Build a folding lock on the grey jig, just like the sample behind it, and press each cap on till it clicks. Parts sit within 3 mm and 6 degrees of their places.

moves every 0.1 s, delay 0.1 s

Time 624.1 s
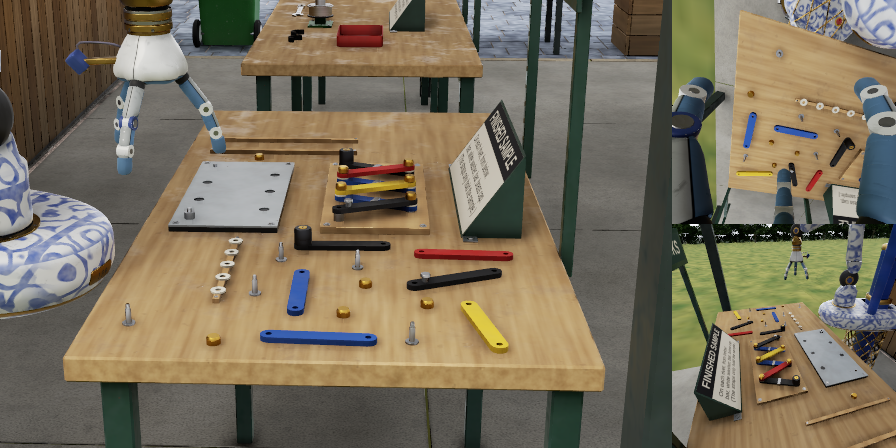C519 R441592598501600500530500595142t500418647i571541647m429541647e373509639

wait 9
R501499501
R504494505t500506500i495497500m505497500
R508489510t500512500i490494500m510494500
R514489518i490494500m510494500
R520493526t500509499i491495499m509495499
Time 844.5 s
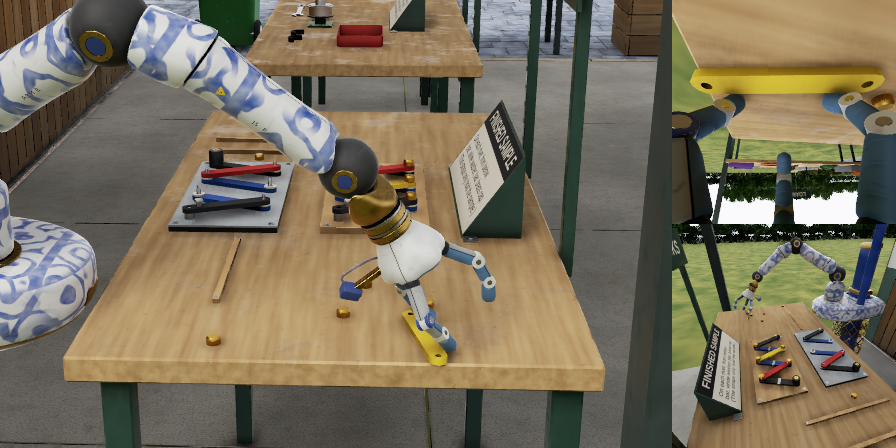C519 R537641583556582511524472593076t500454646i541522646m461523646e432549577

R497488500505509507500t500511491i489495490m510494489
R497493500506512509500t500510490i495498494m505497494
R497497500506514510500t500505494i496498494m504498494
R496499500506514510500i496498495m503498496
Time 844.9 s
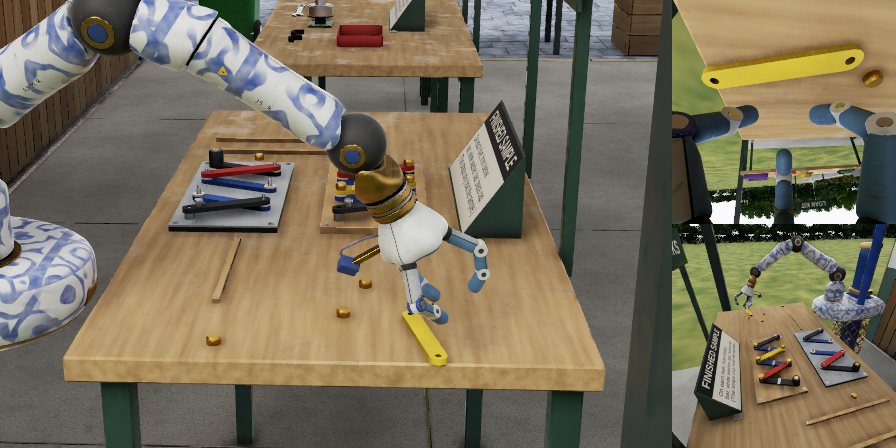C519 R536638583547588509542469585053t500467635i530518636m470517636e433547582

R496499500505514510500
R496499500505514510500
R497500500504514510500t500502498
R497500500503515510500t500503498
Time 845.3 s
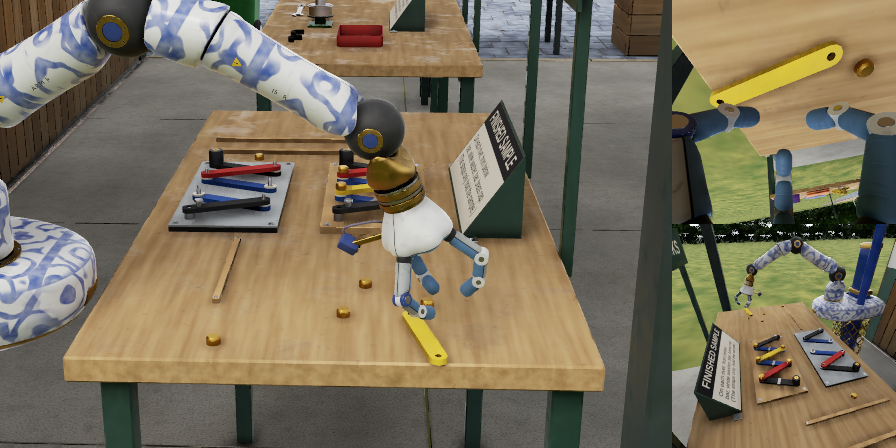C519 R534638583537593507561470573049t500466635i527516633m472516633e436549586

R496500500503515510500t500504500i494496497m506496497
R496501500503515510500t500499501i500499500m501500500
R497501500502515510500t500500499i501500500
R497501500502515509500m497502501
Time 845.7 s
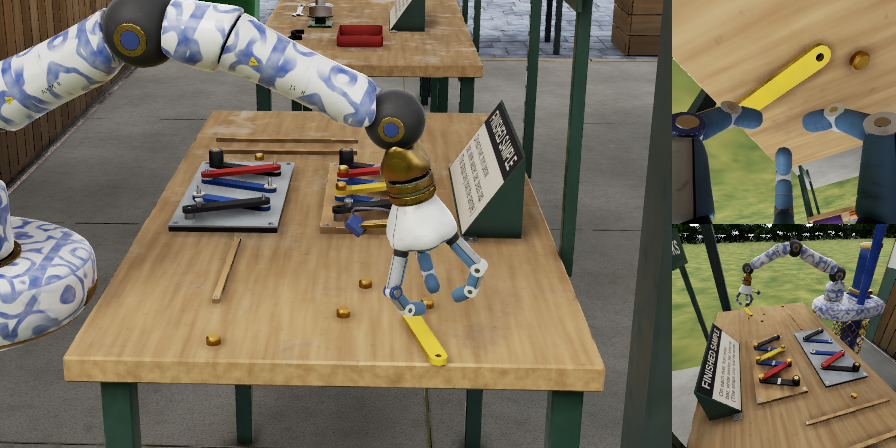C519 R532638582522597504582479554045t500468634i526514632m475515632e441554591

R497501500501515509500
R497502500501515509500
R497504500500515509500
R498505499500516509500
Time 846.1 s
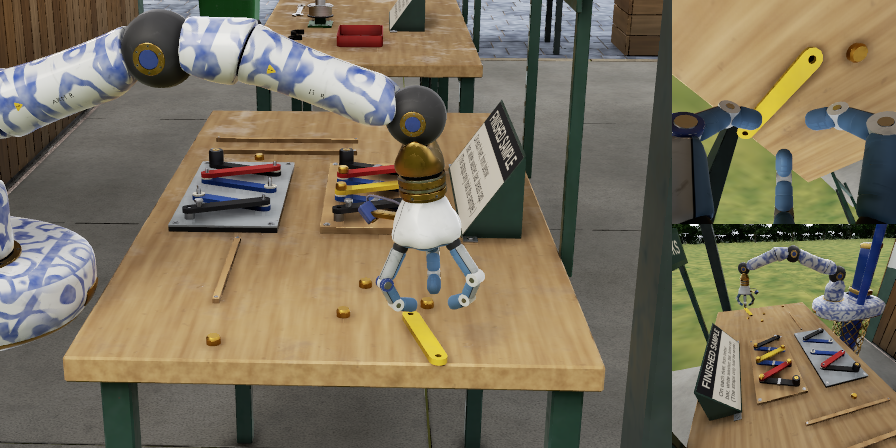C519 R530639582511599502593489536047t500468633i527515632m473516633e444560594

R499505500499515509500
R499503500499509506500
R499501501
hold
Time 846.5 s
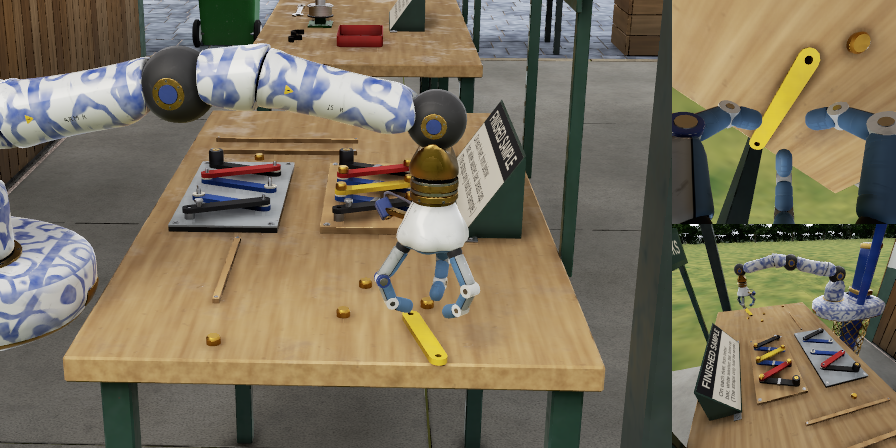C519 R529641582501600500598499519047t500468633i527515632m473516633e449571596

hold
R500509499
R500517499500499499500
R500521499
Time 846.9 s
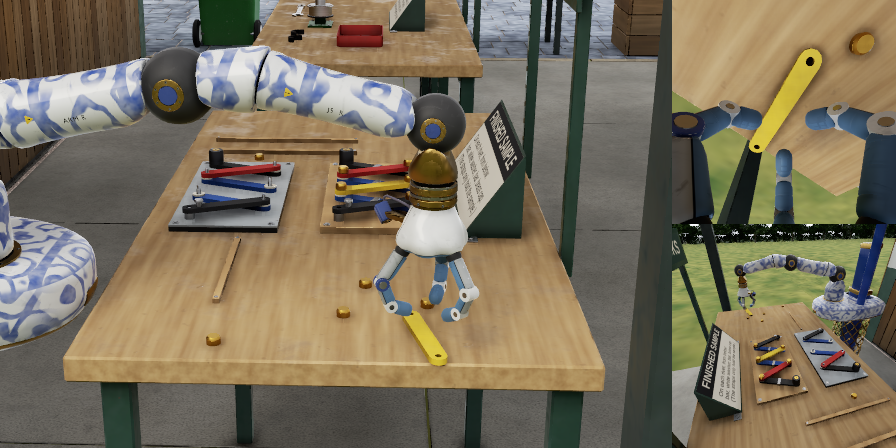C519 R529645582501600500598499520047t500468633i527515632m473516633e449572596

R500521500
R500518500
R500513500
hold
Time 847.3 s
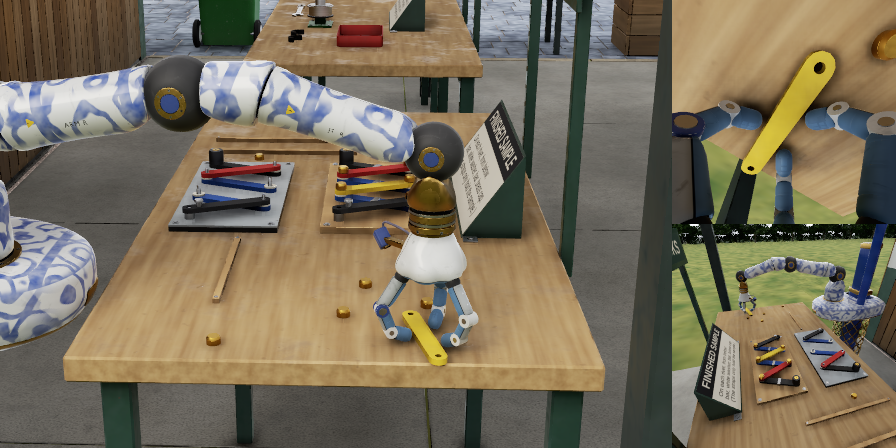C519 R530652582502600500598498520047t500469632i527515632m473516632e450575595

hold
R500503500i500501501
Rm500500501
Rt500502501i498500501m502499501
Rt500504501i496498501m504498501
hold
Rt500504500i496498500m504498500
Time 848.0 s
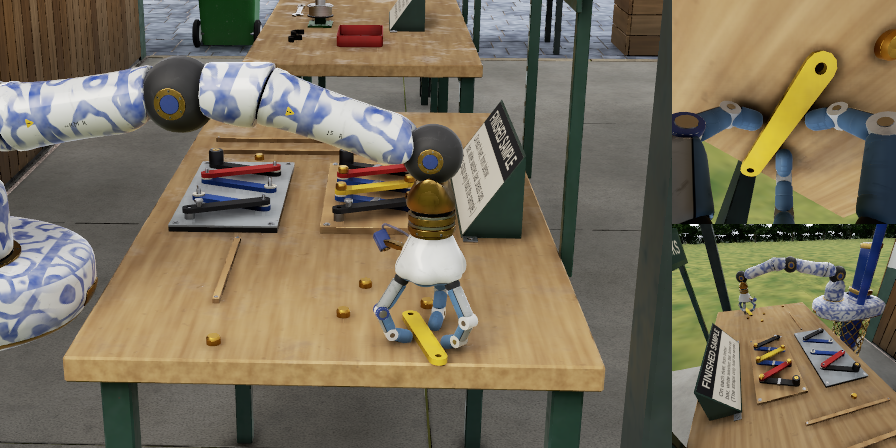C519 R530652582502600500598498520042t500471632i525514632m475515632e450575595

Rt500505500i496498500m504498500
Ri496498500m504498500
Ri496498501m504498501
Rt500497501i496498501m504498501
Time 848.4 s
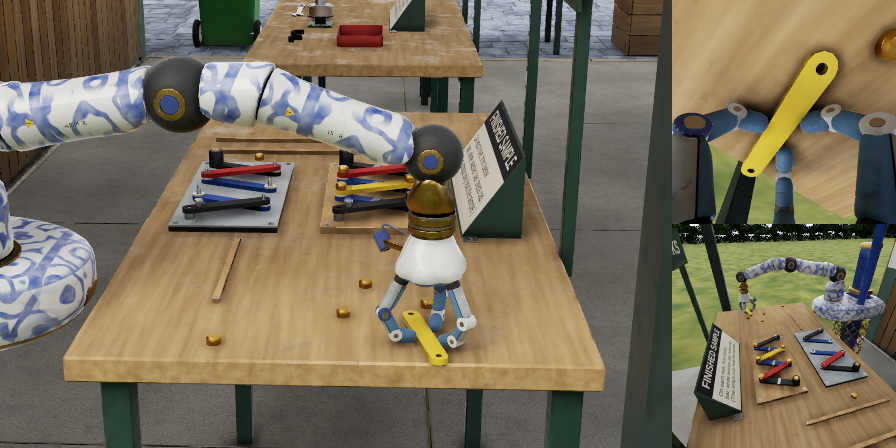C519 R530652582502600500598498520034t500475632i522512632m478513632e450575595

Ri501500501m504497501
Ri502501500m504497500
R499504500m504497500
Rm504497500
